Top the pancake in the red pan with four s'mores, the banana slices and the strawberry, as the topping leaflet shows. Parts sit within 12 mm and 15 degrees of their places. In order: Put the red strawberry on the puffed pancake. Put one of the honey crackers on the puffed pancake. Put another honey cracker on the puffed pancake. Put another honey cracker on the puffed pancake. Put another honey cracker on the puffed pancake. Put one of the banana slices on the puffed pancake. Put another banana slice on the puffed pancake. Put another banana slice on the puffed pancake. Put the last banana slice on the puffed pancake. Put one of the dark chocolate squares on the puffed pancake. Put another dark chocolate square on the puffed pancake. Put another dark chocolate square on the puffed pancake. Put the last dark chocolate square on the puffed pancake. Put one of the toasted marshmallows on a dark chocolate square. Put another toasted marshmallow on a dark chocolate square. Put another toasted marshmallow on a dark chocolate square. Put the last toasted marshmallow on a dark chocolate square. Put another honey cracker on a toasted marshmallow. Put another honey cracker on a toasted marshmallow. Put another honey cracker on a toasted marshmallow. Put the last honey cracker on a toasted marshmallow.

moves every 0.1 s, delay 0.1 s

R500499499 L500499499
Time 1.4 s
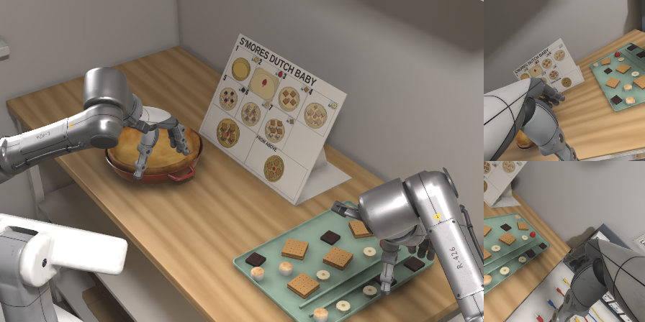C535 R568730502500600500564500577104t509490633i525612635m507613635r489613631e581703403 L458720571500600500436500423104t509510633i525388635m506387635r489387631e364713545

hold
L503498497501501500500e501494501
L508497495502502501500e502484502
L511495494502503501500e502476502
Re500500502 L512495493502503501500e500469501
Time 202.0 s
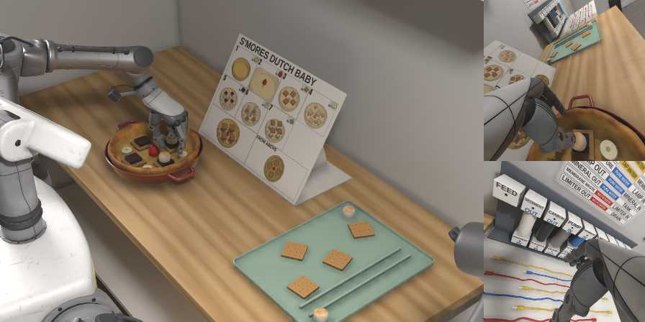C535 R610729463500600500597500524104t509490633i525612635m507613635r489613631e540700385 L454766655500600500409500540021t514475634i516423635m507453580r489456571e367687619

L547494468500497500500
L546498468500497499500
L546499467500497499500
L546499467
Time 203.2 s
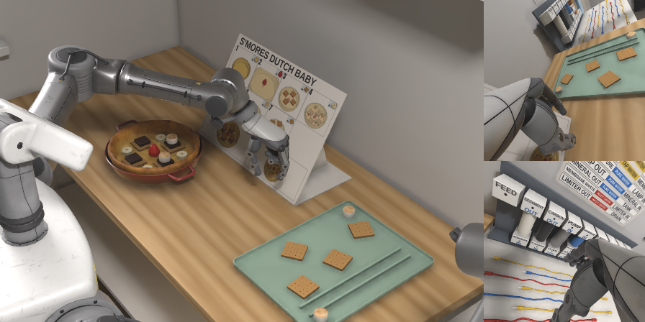C535 R611729463500600500597500524104t509490633i525612635m507613635r489613631e541700386 L517762618499600500404500529023t514476634i516422635m507453580r489456571e407698624

L554500485500498499500
L554501488501497499500e556508482
L554504490501497499500
L552509492501498499500
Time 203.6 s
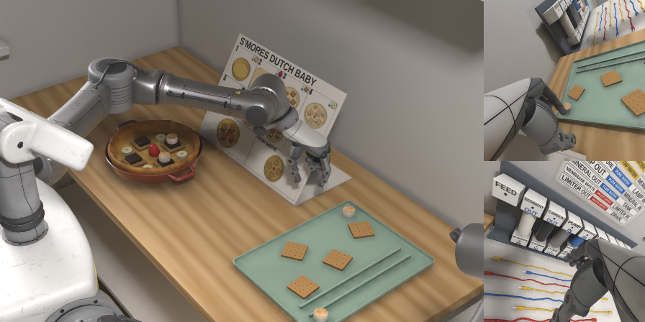C535 R611729463500600500597500524104t509490633i525612635m507613635r489613631e540699385 L540763612499600499403500526023t514476634i516422635m507453580r489456571e429702619

L543520494
L533524496501499499500
L518524498
L505519500
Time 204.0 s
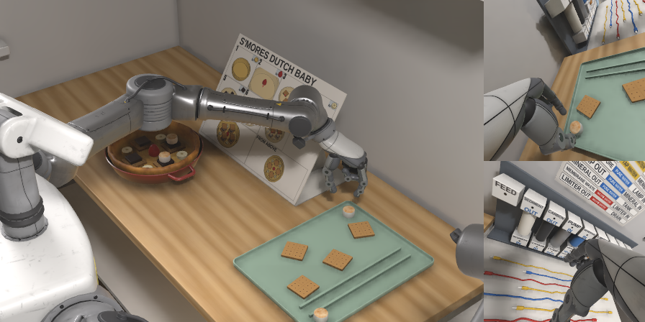C535 R611729463500600500597500524104t509490633i525612635m507613635r489613631e540699385 L560769609499600499403499524023t514476634i516422635m507453580r489456571e449708609

L499510501
hold
L498500501
hold
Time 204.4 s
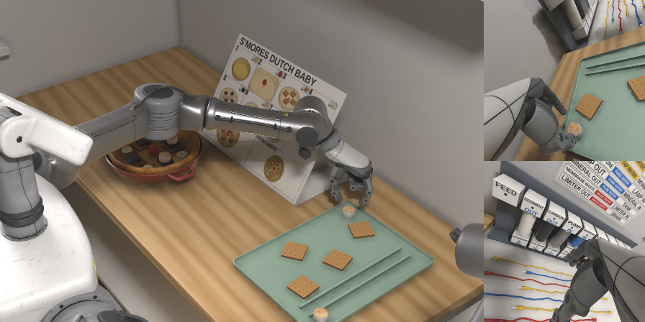C535 R611729463500600500597500524104t509490633i525612635m507613635r489613631e540699385 L562774609500600500403500524023t514476634i516422635m507453580r489456571e451711607

L498500500
hold
L498502500
L498508500
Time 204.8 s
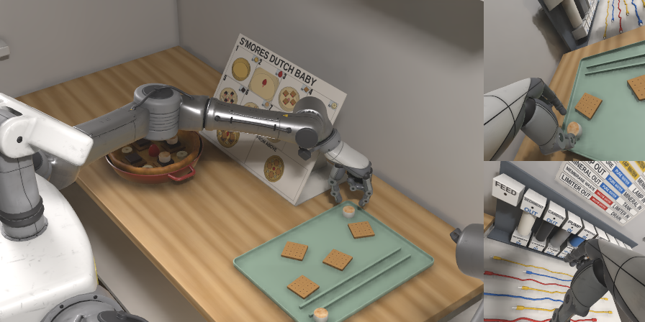C535 R611729463500600500597500524104t509490633i525612635m507613635r489613631e540699385 L562775609500600500403500524023t514476634i516422635m507453580r489456571e451712607

L498513500
L498515500
L498513500
L498509499
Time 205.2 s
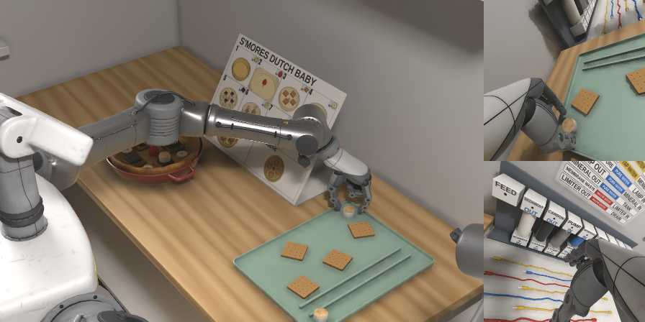C535 R611729463500600500597500524104t509490633i525612635m507613635r489613631e540699385 L562781609500600500403500524023t514476634i516422635m507453580r489456571e451714606

L498505500
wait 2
Lt500499500
Lt501495500i500504500
Lt501492500i500507500
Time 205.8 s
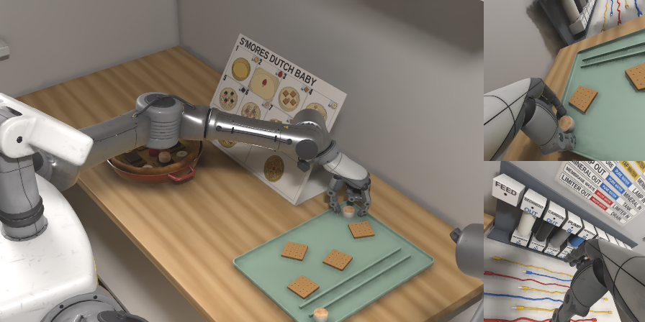C535 R611729463500600500597500524104t509490633i525612635m507613635r489613631e540699385 L562783609500600500403500524023t514476634i516422635m507453580r489456571e452716606

Lt501491500i500510500
Lt501497500i500504500
Lt500500499i500501500
Lt500496499i501505499m500500498r500500498
